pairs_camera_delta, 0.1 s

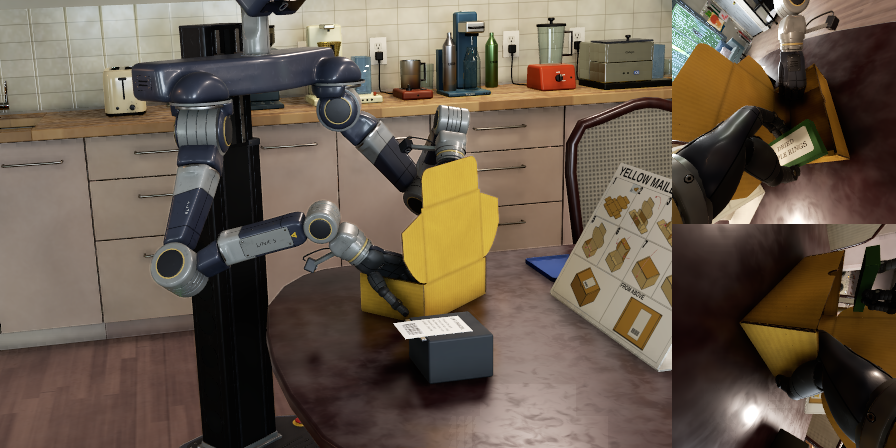R 136 166 1788, 46 83 -32, 66 -8 75, 5, tips 12 37 123, 21 57 124, 4 57 124, -12 56 121, -28 57 109. L 230 5 1946, 16 97 17, 34 -22 92, 52, tips 15 -12 124, 23 -78 125, 6 -79 125, -10 -42 56, -22 -41 51. Base. Camera 1368, -4 -97 -24

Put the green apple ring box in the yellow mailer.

R: position x=-1 y=+11 z=+1 rotation rx=-0.3 ry=-0.1 rz=+0.0 grip=-5 thumb thumb_x=+5 thumb_y=+17 thumb_z=-6 index index_x=-1 index_y=-8 index_z=-3 middle middle_x=+0 middle_y=-1 middle_z=-1 ring ring_x=+0 ring_y=+0 ring_z=+0 little little_x=+0 little_y=+0 little_z=+0 | L: position x=-23 y=+21 z=-37 rotation rx=+1.2 ry=+8.5 rz=+3.0 grip=-15 thumb thumb_x=+0 thumb_y=-13 thumb_z=-1 index index_x=-1 index_y=+6 index_z=-1 middle middle_x=+0 middle_y=+6 middle_z=-1 ring ring_x=+0 ring_y=+0 ring_z=+0 little little_x=+0 little_y=+0 little_z=+0 | base forward=+0 left=+0 turn_left=+0.0
